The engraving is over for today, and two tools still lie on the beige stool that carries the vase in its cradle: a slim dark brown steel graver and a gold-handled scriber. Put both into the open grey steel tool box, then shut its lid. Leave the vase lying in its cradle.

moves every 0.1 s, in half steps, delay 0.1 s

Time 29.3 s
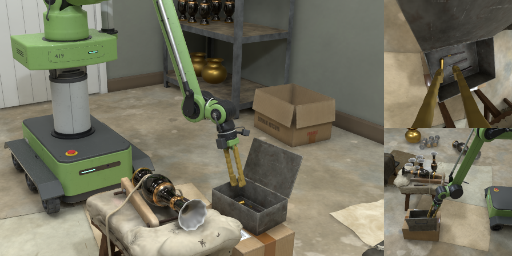C521 R543695626523595479560469427024e471525679

R481414473506518487500
R473434461509526481503
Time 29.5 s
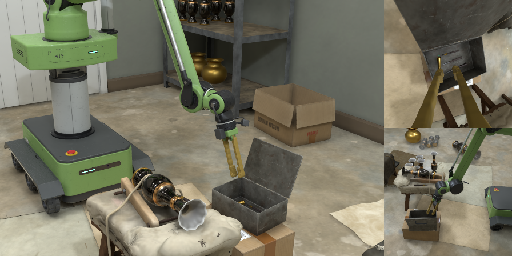C521 R542687625524595479558469425024e469516679

R471454454509528481500
R473464455509528481500
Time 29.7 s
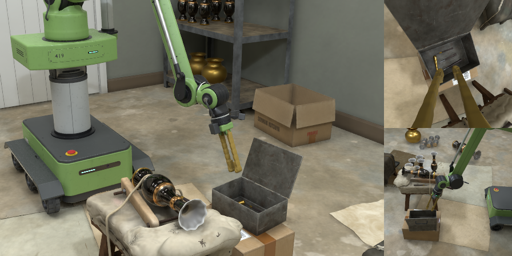C521 R538679620529593479545468417024e465510676

R471468454510530479500
R468470454508530478500
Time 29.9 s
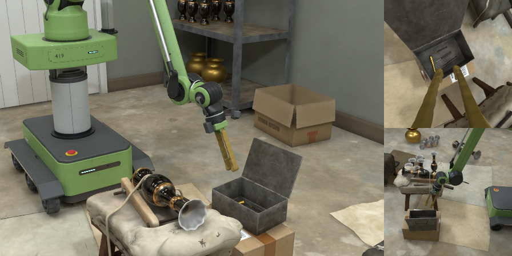C521 R535675615534592479533468411027e461506673

R470470455508528478500
R471470454509528481500
